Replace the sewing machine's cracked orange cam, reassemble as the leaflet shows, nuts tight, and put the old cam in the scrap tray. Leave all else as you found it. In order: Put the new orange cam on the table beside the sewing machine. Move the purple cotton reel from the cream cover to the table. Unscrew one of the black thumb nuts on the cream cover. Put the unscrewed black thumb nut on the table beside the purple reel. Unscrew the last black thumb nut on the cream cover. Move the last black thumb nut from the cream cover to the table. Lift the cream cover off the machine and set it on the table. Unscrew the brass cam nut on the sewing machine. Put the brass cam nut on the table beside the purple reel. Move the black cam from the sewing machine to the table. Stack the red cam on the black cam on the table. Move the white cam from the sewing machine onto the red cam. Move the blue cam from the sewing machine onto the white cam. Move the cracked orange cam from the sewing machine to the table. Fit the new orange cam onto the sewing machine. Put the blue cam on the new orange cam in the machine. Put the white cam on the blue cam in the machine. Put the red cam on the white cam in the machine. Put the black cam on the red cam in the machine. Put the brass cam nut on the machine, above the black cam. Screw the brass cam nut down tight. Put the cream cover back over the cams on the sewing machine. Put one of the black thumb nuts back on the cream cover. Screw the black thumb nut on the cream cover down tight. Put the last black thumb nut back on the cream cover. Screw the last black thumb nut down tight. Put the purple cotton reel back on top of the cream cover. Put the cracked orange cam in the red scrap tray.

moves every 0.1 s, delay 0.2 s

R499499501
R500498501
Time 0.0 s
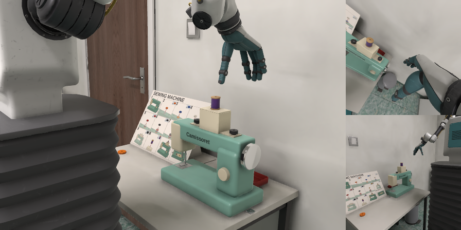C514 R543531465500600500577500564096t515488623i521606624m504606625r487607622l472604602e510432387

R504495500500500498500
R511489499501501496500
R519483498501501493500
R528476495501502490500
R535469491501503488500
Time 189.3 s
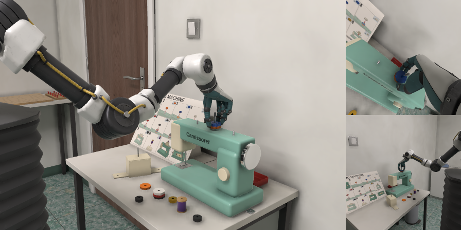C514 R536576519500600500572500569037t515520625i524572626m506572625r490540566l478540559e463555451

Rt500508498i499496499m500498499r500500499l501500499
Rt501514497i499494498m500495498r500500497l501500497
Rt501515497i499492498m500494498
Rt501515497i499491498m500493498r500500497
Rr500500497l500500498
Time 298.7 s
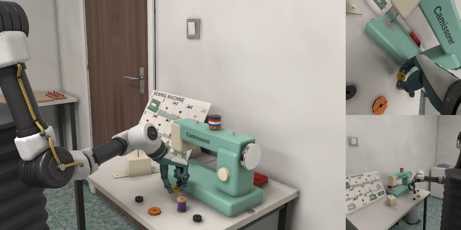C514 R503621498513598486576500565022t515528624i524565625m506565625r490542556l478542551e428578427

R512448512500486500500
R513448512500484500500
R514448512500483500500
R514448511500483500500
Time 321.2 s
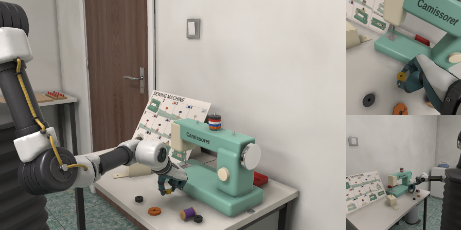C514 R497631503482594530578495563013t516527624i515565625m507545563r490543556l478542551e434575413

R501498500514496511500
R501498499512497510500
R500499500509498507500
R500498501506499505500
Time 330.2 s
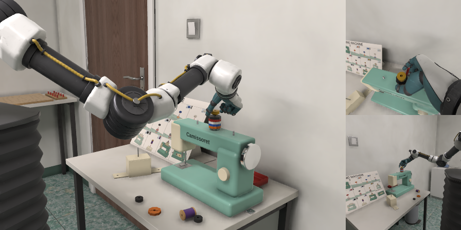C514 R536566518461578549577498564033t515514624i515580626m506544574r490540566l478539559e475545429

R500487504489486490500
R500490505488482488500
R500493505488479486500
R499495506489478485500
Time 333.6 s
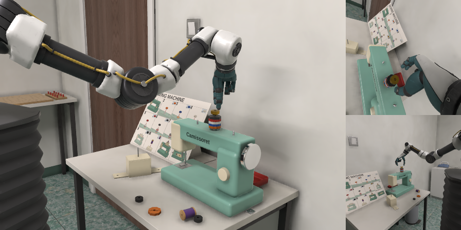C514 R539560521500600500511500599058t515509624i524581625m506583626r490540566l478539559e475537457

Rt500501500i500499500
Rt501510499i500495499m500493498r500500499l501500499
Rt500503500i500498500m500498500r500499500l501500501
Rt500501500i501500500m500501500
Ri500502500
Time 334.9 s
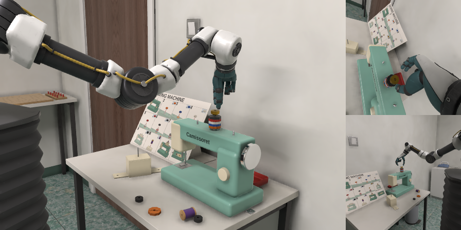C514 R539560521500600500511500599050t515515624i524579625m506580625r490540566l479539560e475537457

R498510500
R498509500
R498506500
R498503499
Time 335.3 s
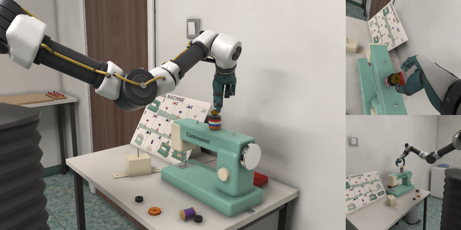C514 R539564521500600500511500599050t515515624i524579625m506580625r490540566l479539560e475538456

hold
hold
hold
hold
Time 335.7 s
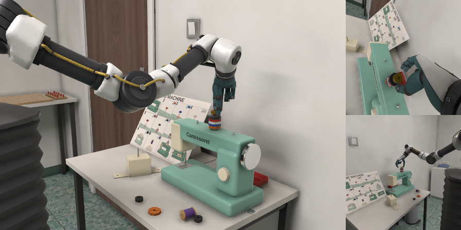C514 R539566521500600500511500599050t515515624i524579625m506580625r490540566l479539560e474539456

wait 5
R498498501
R498498502
R496498504
R493498506
R490498506
R489498506
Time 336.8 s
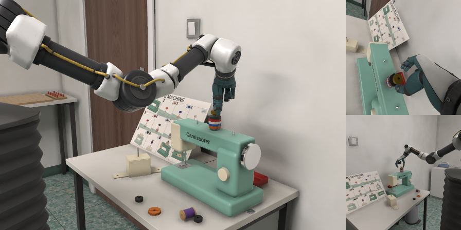C514 R538566522500600500511500599052t514513624i524579625m506580625r490540566l479539560e474539457

R489498507t502505500
R489498510t503507500
R492498513t504510500
R496497514t504513500
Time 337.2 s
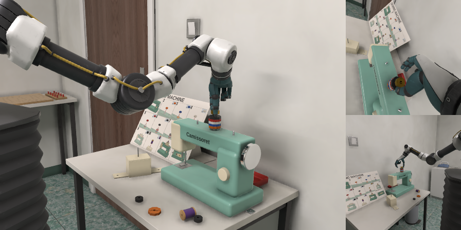C514 R535566524500600500511500599058t512507624i524579625m506580625r490540566l479539560e472541458

R503497513t501516500
R508498511t497517499
R512498505t494513499
R512499499t492505499
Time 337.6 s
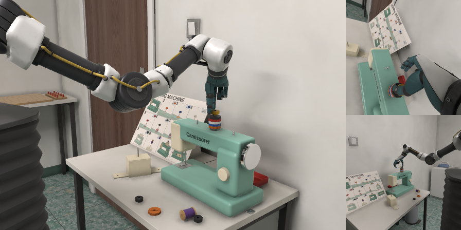C514 R534566529499600500511500599050t523514625i524579625m506580625r490540566l479539560e471538463

R510499493t493499500
R506498490t495495501
R502498488t497492501
R498499487t499489501
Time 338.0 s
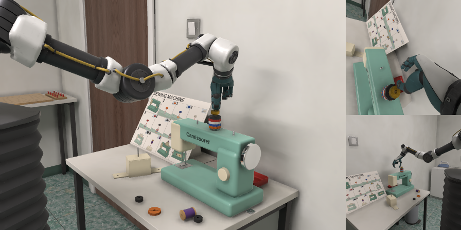C514 R539566529499600500511500599038t514526623i524579625m506580625r490540566l479539560e473534464

R494499488t501487501
R489500490t504485502
R486499494500500500500t507486501
R485499499t508491501
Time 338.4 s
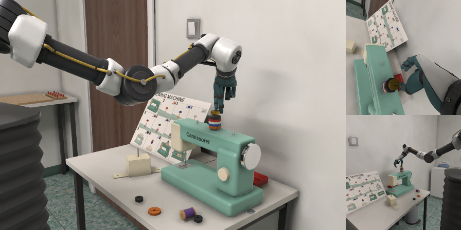C514 R539566525500600500510500599045t508520623i524579625m506580625r490540566l479539560e474538459

R486498505t508497500
R489499509t506502500
R493498511t504505500
R498498511t501508500
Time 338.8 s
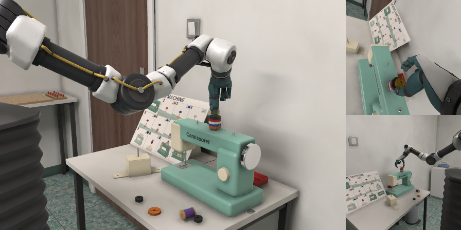C514 R534566525500600500510500599060t517505624i524579625m506580625r490540566l479539560e472541458

R503498510t498510500
R507498508t496511500
R511498504t494512500
R513498499t492509500
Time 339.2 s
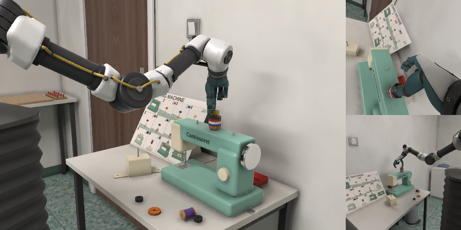C514 R534566529499600500511500599057t524508624i524579625m506580625r490540566l479539560e471538463

R512499494t488504500
R510499489t488498500
R505500485t488494501
R500499484t492489501
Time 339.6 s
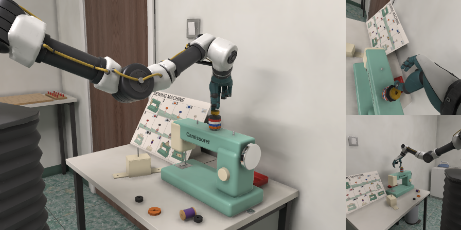C514 R539566530500600500511500599039t519525623i524579625m506580625r490540566l479539560e473534464

R494499486t496487501
R489499490t501486501
R487499494t504490501
R486499499t507495501
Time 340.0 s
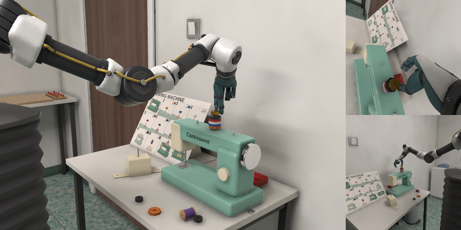C514 R539566525500600500510500599048t506517624i524579625m506580625r490540566l479539560e474538459

R487498505t508499500
R489498508t508503500
R494498511t506507500
R498498512t504511500
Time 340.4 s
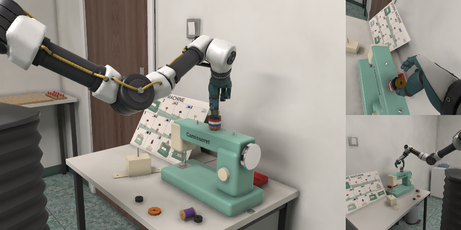C514 R535566525500600500510500599060t512504624i524579625m506580625r490540566l479539560e472541458

R503497511t501512500
R507498509t498514500
R512498505t495514500
R513498500t493510500
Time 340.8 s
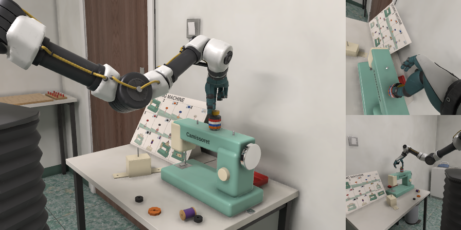C514 R534566529499600500511500599055t522509624i524579625m506580625r490540566l479539560e471539463

R512498494t491505500
R509499489t490499500
R505499486t490494500
R501499484t491489500
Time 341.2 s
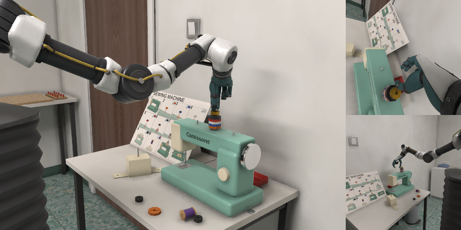C514 R539566530500600500511500599037t518527623i524579625m506580625r490540566l479539560e473535464

R495500485t495485501
R491500489t500483501
R492499493t504485501
Rt507490501
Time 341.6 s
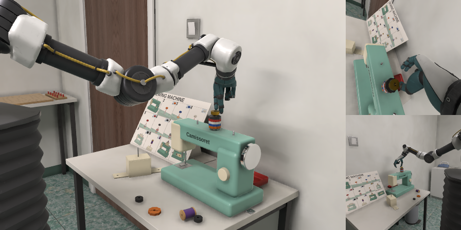C514 R539566525500600500510500599044t506520623i524579625m506580625r490540566l479539560e474538459

R497498500t508496501
Rt507500501
Rt506503501
Rt505505501
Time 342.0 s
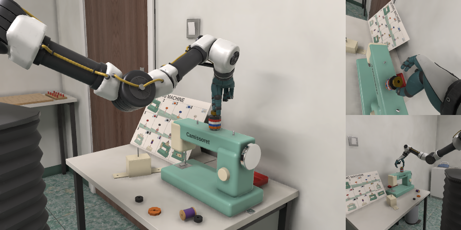C514 R538566524500600500510500599058t512506624i524579625m506580625r490540566l479539560e473539458

Rt504507500
Rt503508500
Rt503509500
Rt503510500
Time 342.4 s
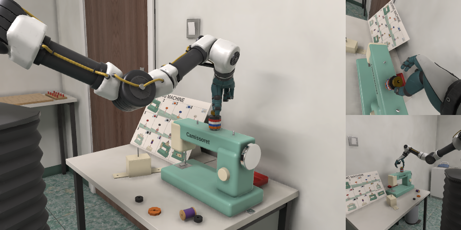C514 R538566524500600500510500599057t515508624i524579625m506580625r490540566l479539560e473538458

Rt502511500
Rt502512500
R496498502
R492498502t502513499
R488498504t503513499
R487498507t505514499
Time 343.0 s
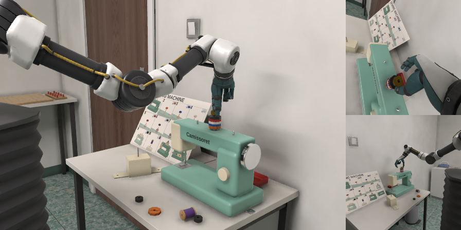C514 R537566523500600500510500599055t513510625i524579625m506580625r490540566l479539560e473539458

R488497511t506515499
R492497514t505517499
R498498515t501518498
R505498512t497514498
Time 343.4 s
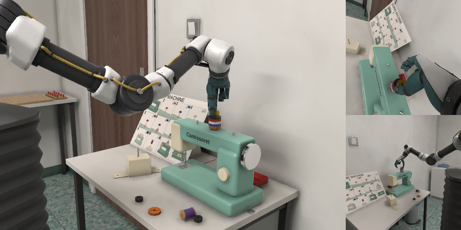C514 R533566526500600500510500599051t521514625i524579625m506580625r490540566l479539560e471541459

R509499507t496505499
R510498502t496494501
R509497498t497489501
R507497494t497487501
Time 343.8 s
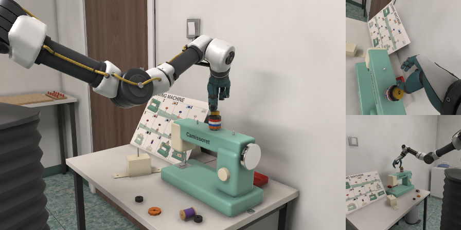C514 R537567530499600500510500599038t517526623i524579625m506580625r490540566l479539560e472537464

R506499490t497485501
R503500487t497484501
R500501484t498482501
R494501484t500480501
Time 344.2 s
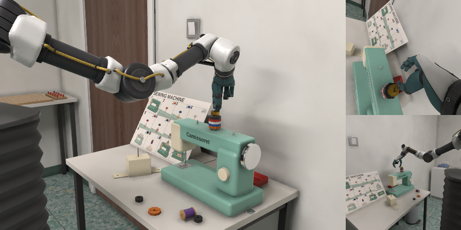C514 R540566529500600501510499599040t514525623i524579625m506580625r490540566l479539560e473534463

R488501488t505480501
R485499495t507488500
R486498500t505498500
R488499505t501508500
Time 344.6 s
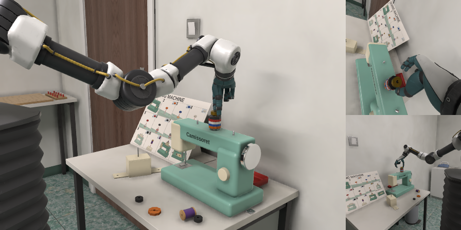C514 R537566524500600500510500599061t514504624i524579625m506580625r490540566l479539560e473539457

R491499508t500511500
R495499510t499510500
R499497511t499512500
R504497512t497514500
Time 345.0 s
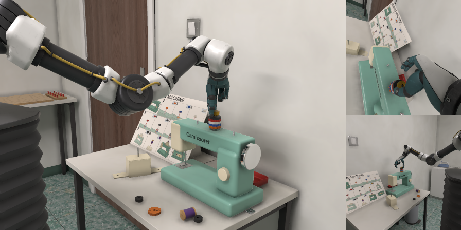C514 R534567526500600500511500599060t517505624i524579625m506580625r490540566l479539560e472541459

R508497510t495516500
R512498506t491516500
R513498500
R512499493t487505499
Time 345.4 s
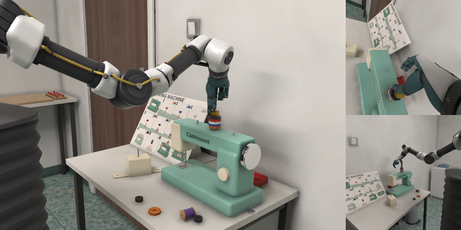C514 R536566531500600500511500599042t520522624i524579625m506580625r490540566l479539560e472537464

R508499489t492498500
R503498486t495494500
R498497486t499491501
R493498489t502491501
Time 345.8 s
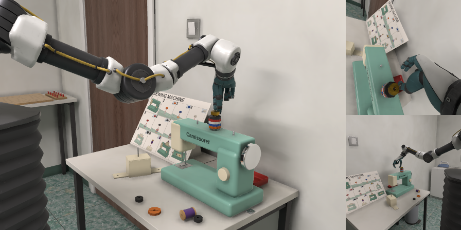C514 R540567528500600500511500599040t509524623i524579625m506580625r490540566l479539560e473535463

R489498493t504491501
R487498496t507492501
R485498500t509494500
R486498505t511498500
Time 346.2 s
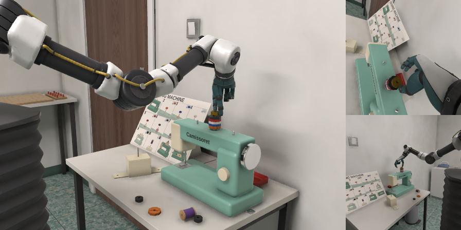C514 R538567524500600500510500599051t506513624i524579625m506580625r490540566l479539560e473539457

R488498510t511503500
R493498513t508507500
R499498513t504509500
R505498511t500509500
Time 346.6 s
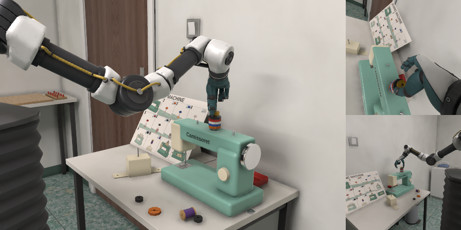C514 R533567526500600500510500599057t519507624i524579625m506580625r490540566l479539560e471541459

R508497508t497509500
R510497504t495506500
R511497499t491505501
R511497494t488502501
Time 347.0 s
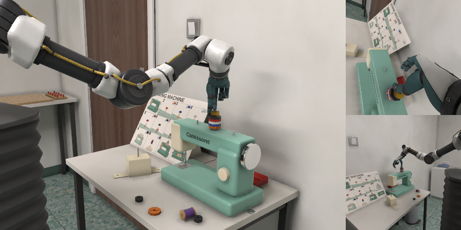C514 R536567530499600500511500599048t527516624i524579625m506580625r490540566l479539560e472537464

R509497490t489497501
R505499487t488492500
R500500485t490488500
R495500485t494484501
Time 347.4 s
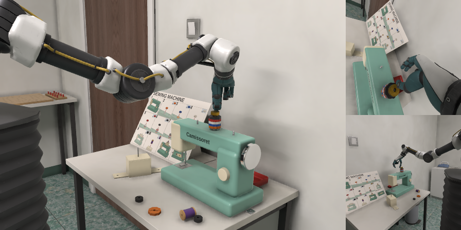C514 R540566529500600500511500599037t515527623i524579625m506580625r490540566l479539560e473535463

R489500489t500483501
R486498495t504488501
R486498500t506494500
R491498501t507498501
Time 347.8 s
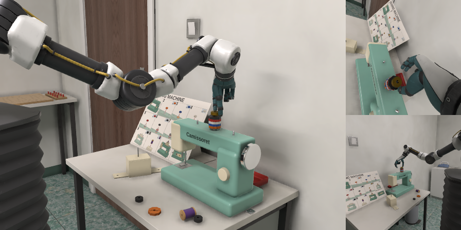C514 R537567524500600500511500599055t508509624i524579625m506580625r490540566l479539560e473540457

Rt506502501
R499498500t505505501
Rt503507500
Rt503508500
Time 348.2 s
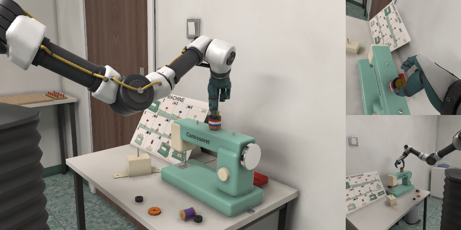C514 R535567524500600500510500599059t515506625i524579625m506580625r490540566l479539560e473541457

Rt502509500
Rt501510499
Rt501511499
Rt501511499
R497498502t500512499
R494497505t500513499
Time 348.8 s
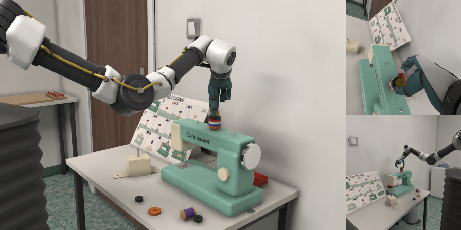C514 R536567524500600500510500599055t516509624i524579625m506580625r490540566l479539560e473541457

R492497509t500513499
R493497513t500514499
R498497515t499515499
R504498514t497515499
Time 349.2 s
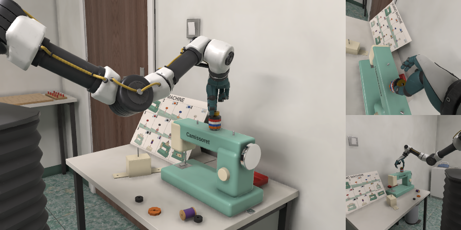C514 R533567527500600500511500599052t520512624i524579625m506580625r490540566l479539560e472542458

R509498511t494511499
R512498504t494503500
R511498499t497496501
R509497494t500491501
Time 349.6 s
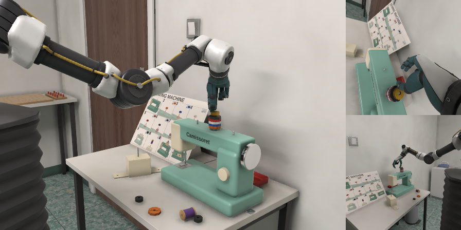C514 R537567531500600500511500599039t515525623i524579625m506580625r490540566l479539560e472536464

R506497491t501489501
R502498488t501488501
R498499485t502487501
R494500484t503485501
